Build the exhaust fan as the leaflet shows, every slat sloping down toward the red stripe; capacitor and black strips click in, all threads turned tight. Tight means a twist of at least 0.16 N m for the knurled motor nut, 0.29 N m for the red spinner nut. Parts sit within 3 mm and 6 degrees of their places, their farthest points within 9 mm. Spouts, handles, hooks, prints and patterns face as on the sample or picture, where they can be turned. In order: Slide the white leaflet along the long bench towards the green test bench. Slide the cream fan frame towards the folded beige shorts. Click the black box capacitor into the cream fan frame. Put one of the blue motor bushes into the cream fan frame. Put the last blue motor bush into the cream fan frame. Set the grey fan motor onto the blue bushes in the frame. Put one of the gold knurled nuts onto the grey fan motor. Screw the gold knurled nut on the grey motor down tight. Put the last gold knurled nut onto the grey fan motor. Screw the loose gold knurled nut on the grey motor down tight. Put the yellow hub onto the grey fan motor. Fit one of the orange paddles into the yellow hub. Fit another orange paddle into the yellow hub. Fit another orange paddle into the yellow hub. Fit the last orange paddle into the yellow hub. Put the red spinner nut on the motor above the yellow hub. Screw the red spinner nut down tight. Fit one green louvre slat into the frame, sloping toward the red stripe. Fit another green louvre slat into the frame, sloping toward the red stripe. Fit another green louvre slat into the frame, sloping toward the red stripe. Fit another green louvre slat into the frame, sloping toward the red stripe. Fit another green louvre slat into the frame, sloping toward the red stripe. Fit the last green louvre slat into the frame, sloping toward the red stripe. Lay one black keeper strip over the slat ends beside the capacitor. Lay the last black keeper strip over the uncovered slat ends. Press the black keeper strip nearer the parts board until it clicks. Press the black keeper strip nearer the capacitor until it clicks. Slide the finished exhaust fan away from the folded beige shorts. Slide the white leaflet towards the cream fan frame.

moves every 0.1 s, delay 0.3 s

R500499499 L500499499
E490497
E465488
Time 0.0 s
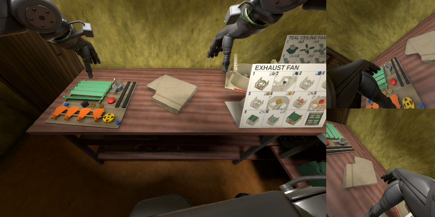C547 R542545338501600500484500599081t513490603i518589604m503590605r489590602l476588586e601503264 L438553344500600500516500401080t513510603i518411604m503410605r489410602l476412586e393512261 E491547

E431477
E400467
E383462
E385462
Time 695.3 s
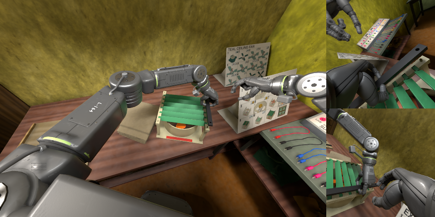C549 R577584339474594520453469583025t513520604i520558605m506558605r491534555l482533550e622565242 L556613349500600499401500515008t515476590i515448592m506462554r492465549l482465543e469561320 E514549

hold
hold
hold
hold
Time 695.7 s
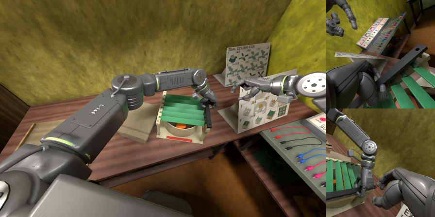C549 R577584339474594520453469582025t513520604i520558605m506558605r491534555l482533550e623565242 L557617350500600499401500515008t515476590i515448592m506462554r492465549l482465543e470564319 E514549

hold
L498499499
L497498499
L496498499
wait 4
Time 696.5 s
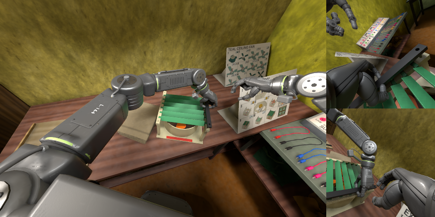C549 R577584339474594520453469582025t513520604i520558605m506558605r491534555l482533550e623565242 L557617350500600499401500515008t515476590i515448592m506462554r492465549l482465543e470564320 E514549

L500501498500501500500
L500504498
L500505498
L499506498
L498505498
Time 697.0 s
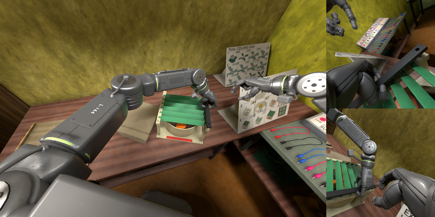C549 R577584339474594520453469582025t513520604i520558605m506558605r491534555l482533550e623565242 L556617350500600499401500515008t515476590i515448592m506462554r492465549l482465543e469564320 E514549

L498504499501500499500
L498503499
hold
L499501499500500500500
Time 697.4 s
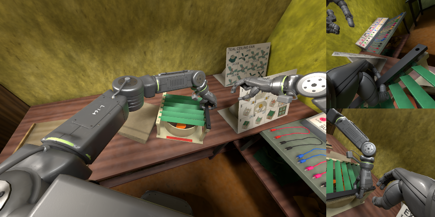C549 R577584339474594520453469582025t513520604i520558605m506558605r491534555l482533550e623565242 L557620349500600499401500516008t515476590i515448592m506462554r492465549l482465543e470565319 E514549

L499501499
hold
hold
hold
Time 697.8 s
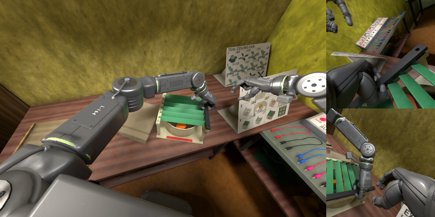C549 R577584339474594520453469582025t513520604i520558605m506558605r491534555l482533550e623565242 L557621349501600500401501516008t515476590i515448592m506462554r492465549l482465543e470566319 E514549

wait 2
L498500499
L498501499t500497499i500504499r500499500
Lt500499500i500501500r500499500
Lt500501500i500499500r500501500
Lt500502500r500501500
Li500498499
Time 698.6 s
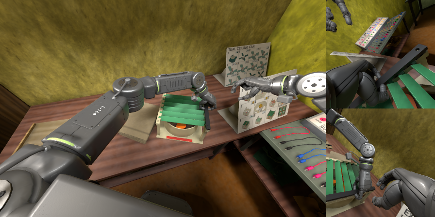C549 R577584339474594520453469582025t513520604i520558605m506558605r491534555l482533550e623565242 L557621349500600500401500516008t515476590i515448592m506462554r492465549l482465543e470566319 E514549

Lt500503500i500498500
Lt499505500i499493500m500500501r500500501l500500501
Lt499506500i499492500m500501504r500500503l500501503
Lt499504500m500500505
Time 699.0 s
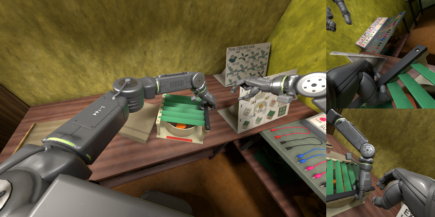C549 R577584339474594520453469582025t513520604i520558605m506558605r491534555l482533550e623565242 L557621350500600500401500516011t515478591i515446592m506462554r492465549l482465543e470566319 E514549

Lm500500505l501502503
Lm500501504r500500502l500502503
Ll500501502
Lm500500502r500500502
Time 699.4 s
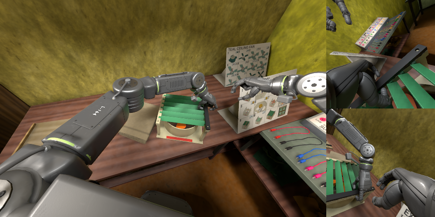C549 R577584339474594520453469582025t513520604i520558605m506558605r491534555l482533550e623565242 L557621350500600500401500516019t514483591i514439592m506463557r492466551l482466545e470566319 E514549

Ll500500501
Lr500500502
L499495499
L499487499l500499501
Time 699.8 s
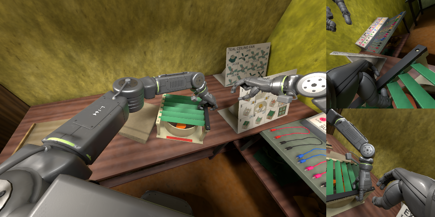C549 R577584339474594520453469582025t513520604i520558605m506558605r491534555l482533550e623565242 L557621350500600500401500516021t513484591i514438592m506464562r492466553l482468548e470566319 E514549

L499478498e499486502
L498470498
L494463498500499500500
L487457498500498500500
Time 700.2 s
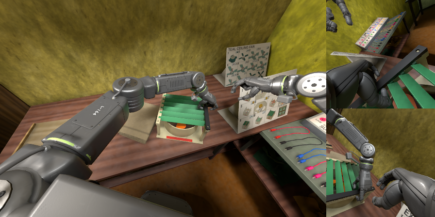C549 R577584339474594520453469582025t513520604i520558605m506558605r491534555l482533550e623565242 L557621350500600500401500516021t513484591i514438592m506463562r492466555l482468549e470566319 E514549

L471461497500496500500t500498499i500502499
Re499502502 L450474495500496500500t500495499i500505499m500500498r500500498l501500498e444480509
L433489494500496500500t500498500i500501500m499500500r500501500l501500500e430488507
L424501492499496500500t501497499i501503499m500500499r500500499l500500499e423493501
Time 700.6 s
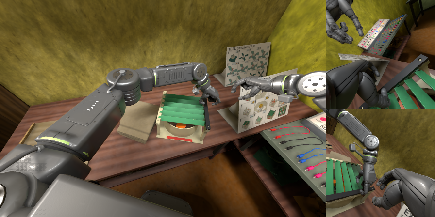C549 R577583339474594520453469582025t513520604i520558605m506558605r491534555l482533550e623565242 L555609349500600500401500515021t513484591i514438592m506463562r492466555l482467550e467558321 E514549

L421508492499496500500t501501500i500499500m500500501r500500501l500500501e423499495
L421512491499496500500e425502489
L422514492499497500500t500502501e429506484
L421515492499497501500e432507479
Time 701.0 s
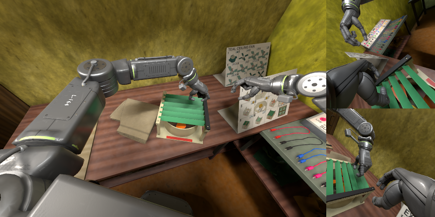C549 R577583339474594521453469582025t513520604i520558605m506558605r491534555l482533550e623565243 L538603348501600501401501510016t514481590i514441591m505463562r492466554l482467549e446553323 E514549

L421515492499497501500e435508474
L421514492499496501500e437507469
L421514492e442507466
L422514492500497500500e444507461
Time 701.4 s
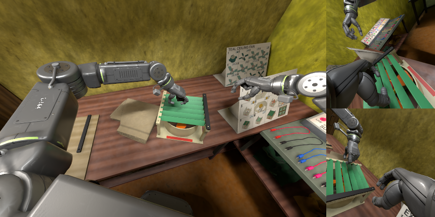C549 R577583339474594520453469582025t513520604i520558605m506558605r491534555l482533550e623565242 L513607346501600501400501506018t514482590i514440591m505463562r492466555l482467550e422554319 E514549

L422514492500497500500e448506458
L422514492500496501500
L422514492499496501500
L421514492499496501500
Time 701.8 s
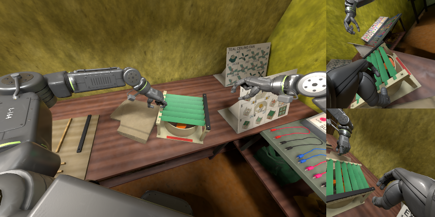C549 R577583339474594520453469582025t513520604i520558605m506558605r491534555l482533550e623565243 L488611344501600500400501502018t514482591i514440591m505463562r492466555l482467550e402556308 E514549

L421514492499497501500
L421514492500497501500
L422514493500496501500
L422514492500496501500
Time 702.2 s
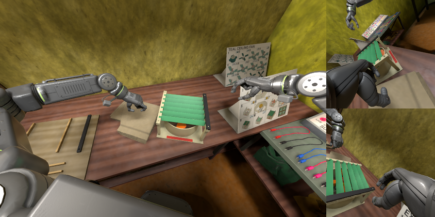C549 R577583339474594520453469582025t513520604i520558605m506558605r491534555l482533550e623565243 L463616342501600500400501498018t514482591i514440591m505463562r492466555l482467550e387557293 E514549

L422514492500496501500
L422513492500497501500
L423513492500497501500
L423513493500496501500
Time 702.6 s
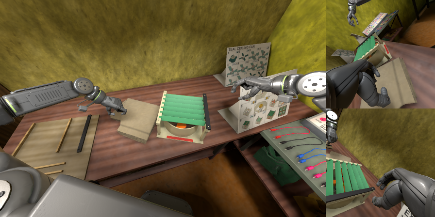C549 R577583339474594520453469582025t513520604i520558605m506558605r491534555l482533550e623565243 L438620340501600500400501494018t514482591i514440591m505463562r492466555l482467550e379558279 E514549

L424514493500496500500
L424517492500496501500
L429524492500496501500
L438534493500496501500
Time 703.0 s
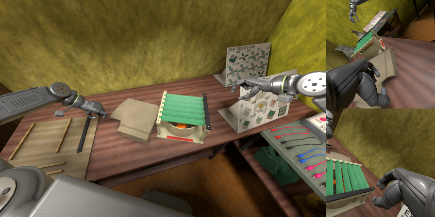C549 R577583339474594520453469582025t513520604i520558605m506558605r491534555l482533550e623565243 L413625338501600500401501490018t514482591i514440591m505463562r492466555l482467550e375557270 E514549

L454542495500496501500
L474546497
L489542498
L497533499500499501500
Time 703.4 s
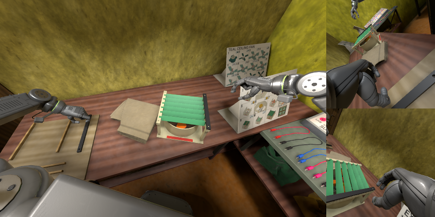C549 R577583339474594520453469582025t513520604i520558605m506558605r491534555l482533550e624565243 L390632336501600500401501485018t514482591i514440591m505463562r492466555l482467550e375557269 E514549

L500522499
hold
hold
hold
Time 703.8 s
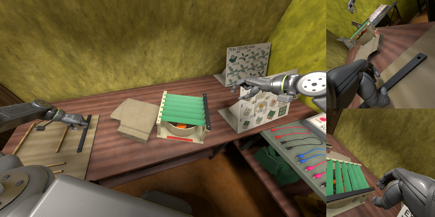C549 R577583339474594520453469583025t513520604i520558605m506558605r491534555l482533550e624565243 L383646335501600500401501483018t514482591i514440591m505463562r492466555l482467550e378562276 E514549

hold
hold
hold
L500499499
hold
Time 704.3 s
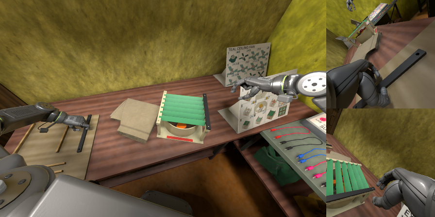C549 R577583339474594520453469583025t513520604i520558605m506558605r491534555l482533550e624565243 L383649335500600500402500482018t514482591i514440591m505463562r492466555l482467550e379563277 E514549

hold
hold
hold
L502499499
L503499499
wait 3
L501504499
L501509499
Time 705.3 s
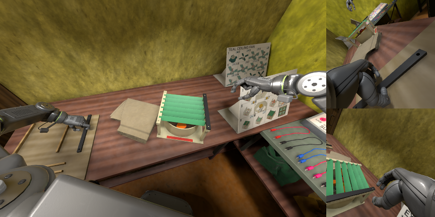C549 R577583339474594520453469582025t513520604i520558605m506558605r491534555l482533550e624565243 L383649335500600500402500482018t514482591i514440591m505463562r492466555l482467550e378563277 E514549

L501512499
L500511499
L500507499
hold
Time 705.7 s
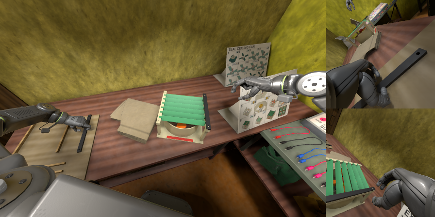C549 R577583339474594520453469582025t513520604i520558605m506558605r491534555l482533550e623565243 L384651335500600500402500482018t514482591i514440591m505463562r492466555l482467550e379563278 E514549

hold
hold
hold
L501500499
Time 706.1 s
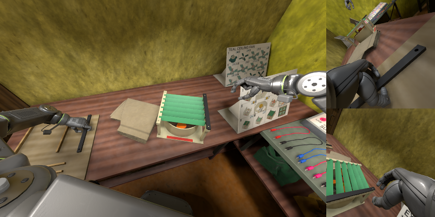C549 R577583339474594520453469582025t513520604i520558605m506558605r491534555l482533550e624565243 L383653335500600500402500482018t514482591i514440591m505463562r492466555l482467550e380565279 E514549

L501501499
L501502499
L500503499
L500503499
L500503499
L501499499i500500501
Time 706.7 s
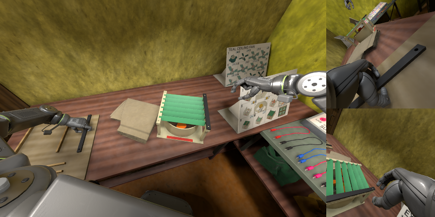C549 R577583339474594520453469583025t513520604i520558605m506558605r491534555l482533550e623565243 L384654335500600500402500482018t514482591i514440591m505463562r492466555l482467550e380565279 E514549

hold
hold
hold
hold
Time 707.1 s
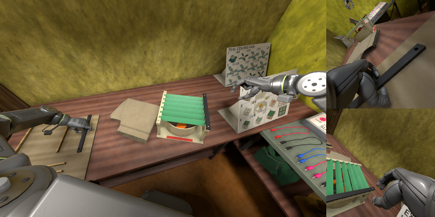C549 R577583339474594520453469582025t513520604i520558605m506558605r491534555l482533550e623565243 L383654336500600500402500482018t514482590i514440591m505463562r492466555l482467550e380566280 E514549

Li500499501
Lt500496500i500503501
Lt500495500i500505500
L500500499
Lt501497500i501505500
Lt500498500i500505500
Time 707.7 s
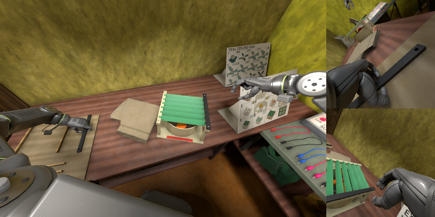C549 R577583339474594520453469582025t513520604i520558605m506558605r491534555l482533550e623565243 L384654335500600500402501482015t514480591i514441592m505463562r492466555l482467550e380565279 E514549

Lt500498500i500505500
Lt500502500i500501500
Lt500499499i500502499m500500499r500500499l500500499
Lt500497498i500503498m500500497r500500497l500500498
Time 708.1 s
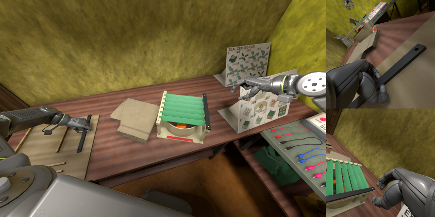C549 R577583339474594520453469583025t513520604i520558605m506558605r491534555l482533550e623565243 L384654335500600500402500482009t515477591i515447592m505463562r492466555l482467550e380566280 E514549

Lt501495498i501504498
Lm500500497r500500498l501500498
Lt500496499m500500497r500500498l501500498
Lr500500498
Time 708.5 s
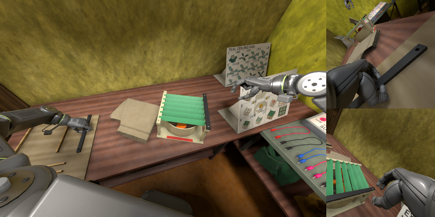C549 R577583339474594520453469583025t513520604i520558605m506558605r491534555l482533550e624565243 L383654335500600500402500482008t514476590i515448591m505463560r492466553l482467549e380566279 E514549

Lm500500497r499500498l500500498
hold
Lm500500498r500499498
hold
Ll500499499
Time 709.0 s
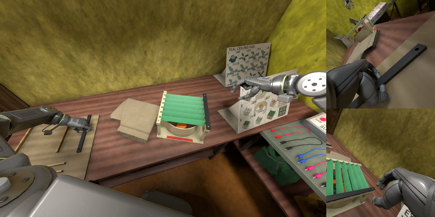C549 R577583339474594520453469582025t513520604i520558605m506558605r491534555l482533550e623565243 L383654335500600500402500482008t515476590i515448591m505463556r492466550l482467546e380566280 E514549

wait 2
L501493499
L502486499
L508482501500501500500
L516481502500502501500
L529482505500503500500
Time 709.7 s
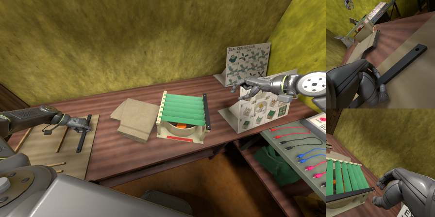C549 R577583339474594520453469583025t513520604i520558605m506558605r491534555l482533550e624565243 L384653335500600500402500482007t515476590i515448591m505463555r492465549l482466544e380565279 E514549

L541481508500503500500
L554480511500504500500
L564477513500505500500
L570476513500506500500
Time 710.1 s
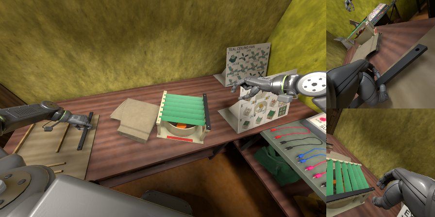C549 R577583339474594520453469582025t513520604i520558605m506558605r491534555l482533550e624565243 L388648336500600500401500484007t515476590i515448591m505463555r492465549l482466544e378562277 E514549

L573475514500506500500
L573476514500506499500
L573476514500506499500
L573476514501506499500e516500530
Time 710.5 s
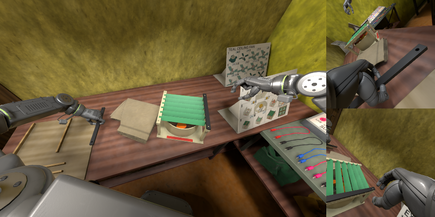C549 R577583339474594520453469583025t513520604i520558605m506558605r491534555l482533550e623565243 L407642340499600500401499489007t515476590i515448591m505463555r492465549l482466544e378561277 E514549

L573476514501506499500
L573476514501506500500
L573475514500506500500
L573476514500506500500
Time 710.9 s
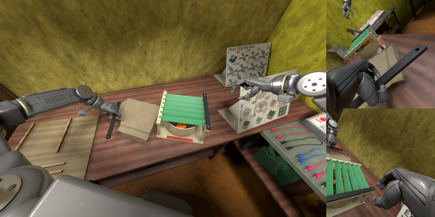C549 R577583339474594520453469583025t513520604i520558605m506558605r491534555l482533550e623565243 L433634346500600500400500497007t515476590i515448591m505463555r492465549l482466544e382562284 E514549

L573476514500506499500
L573476514500506499500e541495541
L573476514500506499500
L571476514501506500500
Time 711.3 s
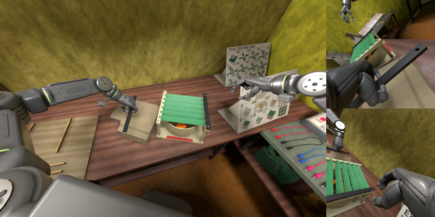C549 R577583339474594520453469583025t513520604i520558605m506558605r491534555l482533550e623565243 L457626351499600500400499504007t515476590i515448591m505463555r492465549l482466544e390561296 E514549

L569477513501506500500
L562481511501505500500
L552487509500504499500
L535496506
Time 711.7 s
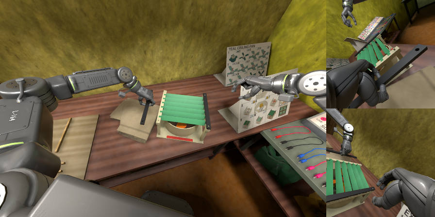C549 R577582339474594520453469583025t513520604i520558605m506558605r491534555l482533550e623565243 L480618356499600500401499511007t515476590i515448591m505463555r492465549l482466544e404559309 E514549

L520504503
L508506500
L502504499
hold
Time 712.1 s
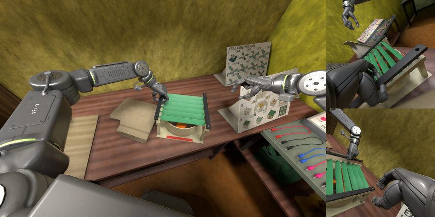C549 R577582339474594520453469583025t513520604i520558605m506558605r491534555l482533550e623565243 L496614359499600499401499515007t515476590i515448591m505463555r492465549l482466544e418559317 E514549

hold
hold
hold
hold
hold
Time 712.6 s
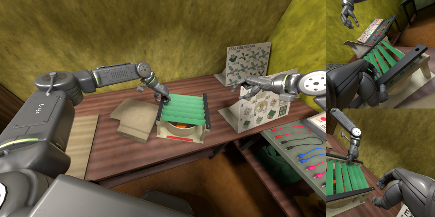C549 R577582339474594520453469582025t513520604i520558605m506558605r491534555l482533550e623565243 L498616359500600500401500515007t515476590i515448591m505463555r492465549l482466544e420560318 E514549

hold
L498500499
hold
hold
L499499499t501497499r499499499l500499499
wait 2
Re499496502 L499502499
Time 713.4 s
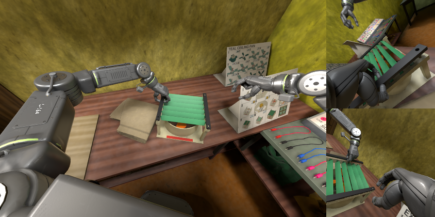C549 R577582339474594520453469582025t513520604i520558605m506558605r491534555l482533550e623565243 L497616359500600500401500515007t515476590i515448591m505463555r492465549l482466544e419560317 E514549

L499505499500500499500
L499507499
L499507499
L500505499
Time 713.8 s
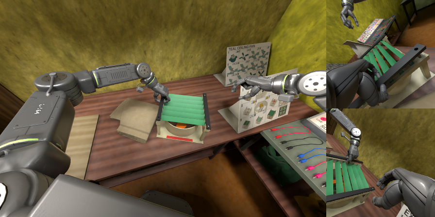C549 R577583339474594520453469582025t513520604i520558605m506558605r491534555l482533550e623565243 L497616359500600500401500515008t515476591i515448591m505463555r491464548l482465544e419560317 E514549

L500504499
L500503499
L499502499
L499502499
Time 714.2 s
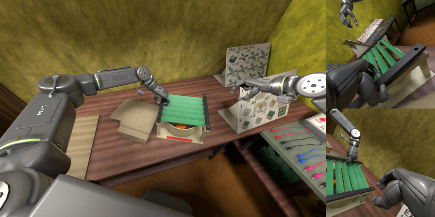C549 R577584339474594520453469583025t513520604i520558605m506558605r491534555l482533550e623565242 L497620359501600500401501515008t515476591i515448591m505463555r491464548l482465544e420562317 E514549

L499503499
hold
hold
hold
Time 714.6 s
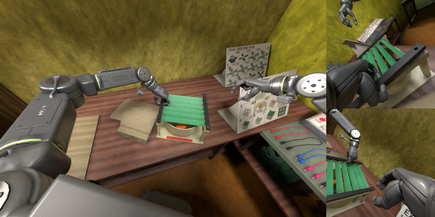C549 R577584339474594520453469582025t513520604i520558605m506558605r491534555l482533550e623565243 L497621359501600500401501515007t515476590i515448591m505463555r491464548l482465544e420563318 E514549

hold
hold
L499499499
L499497499
L499495499500501499500
L500494499500502499500
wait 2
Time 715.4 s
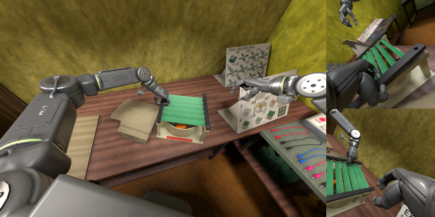C549 R577584339474594520453469582025t513520604i520558605m506558605r491534555l482533550e623565243 L497621359501600500401501515007t515476590i515448591m505463555r491464548l482465544e420563318 E514549

hold
hold
L499499499
hold
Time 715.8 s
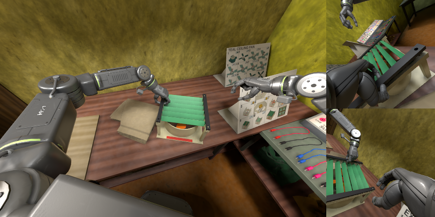C549 R577584339474594520453469582025t513520604i520558605m506558605r491534555l482533550e623565242 L498620359501600499401502517007t515476590i515448591m505463555r491464548l482465544e420562317 E514549

hold
L499500499500501500500
L499501499499502500500
hold
L499502499
L499502499
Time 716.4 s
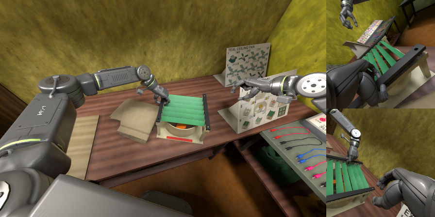C549 R577584339474594520453469582025t513520604i520558605m506558605r491534555l482533550e623565242 L497619359502600499401502517007t515476590i515448591m505463555r491464548l482465544e420562317 E514549

L499502499
L500502499
L500502499
L500502499
